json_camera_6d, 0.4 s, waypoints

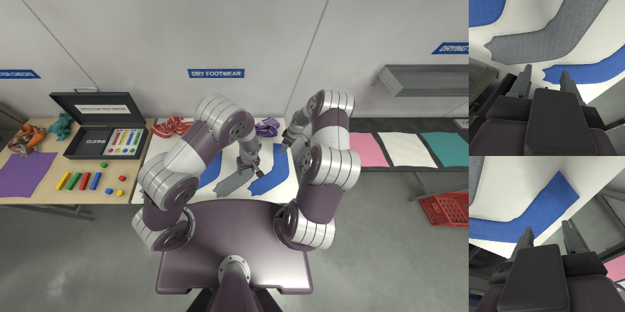R 289 -49 872, 0 50 87, 64 -67 39, 59. L 60 72 778, -1 50 87, 95 -26 16, 59. Base. Head 0 60. Camera 1692, 0 -50 -87
{"right": {"position": [0.289, -0.049, 0.872], "rotation": [-0.772, -0.552, 0.315, 0.636, -0.667, 0.388], "gripper": 0.059}, "left": {"position": [0.060, 0.072, 0.778], "rotation": [-0.308, -0.827, 0.471, 0.951, -0.262, 0.162], "gripper": 0.059}, "base": [0.000, 0.000, 0.000], "head": [0.000, 1.048]}

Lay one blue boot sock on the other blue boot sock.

{"right": {"position": [0.288, -0.076, 0.896], "rotation": [-0.916, -0.349, 0.197, 0.401, -0.798, 0.451], "gripper": 0.050}, "left": {"position": [0.084, 0.102, 0.790], "rotation": [-0.400, -0.795, 0.456, 0.917, -0.344, 0.204], "gripper": 0.050}, "base": [0.000, 0.000, 0.000], "head": [0.000, 1.048]}
